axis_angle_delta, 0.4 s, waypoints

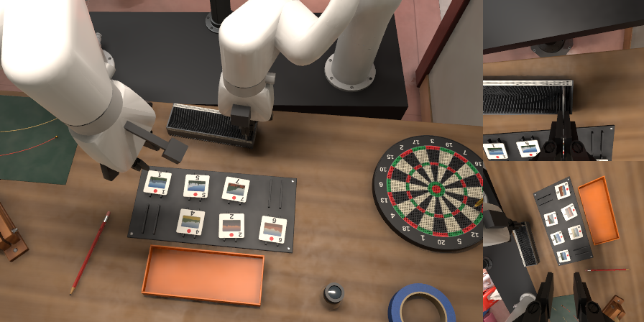R 457 -77 262, -11 15 -98, 91 -38 -16, 28. L 300 79 83, 0 0 -100, 17 99 0, 1. Camera 774 104 881, -44 -4 -90, -3 100 -3

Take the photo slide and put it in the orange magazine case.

right position: 0.0 0.9 -0.4; rotation: -0.06 0.49 -0.87 27.4
left position: 1.0 -0.3 5.7; rotation: -0.31 0.26 0.91 8.6; gripper: 0.0
